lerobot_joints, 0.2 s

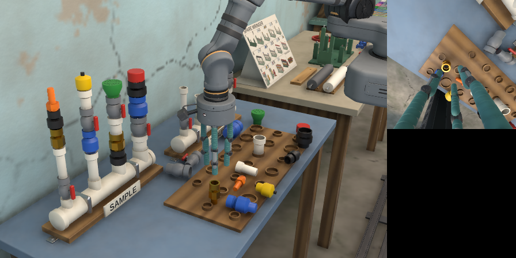R joints 14 -71 65 88 -10 34 147, 436 299 891, -1 -3 -100, 99 -13 -1, 49. Torso joints 910. Base. Camera -55 1245 1504, 46 -78 -43, -86 -51 0
{"j1.pos": 13.7, "j2.pos": -70.5, "j3.pos": 64.9, "j4.pos": 87.5, "j5.pos": -10.0, "j6.pos": 34.2, "j7.pos": 146.5, "grip.pos": 38, "t1.pos": 909.8, "forward.pos": 0.0, "left.pos": 0.0, "turn_left.pos": 0.0}

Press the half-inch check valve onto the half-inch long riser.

{"j1.pos": 13.1, "j2.pos": -71.4, "j3.pos": 66.8, "j4.pos": 86.4, "j5.pos": -8.3, "j6.pos": 31.8, "j7.pos": 149.2, "grip.pos": 38, "t1.pos": 909.8, "forward.pos": 0.0, "left.pos": 0.1, "turn_left.pos": 0.0}
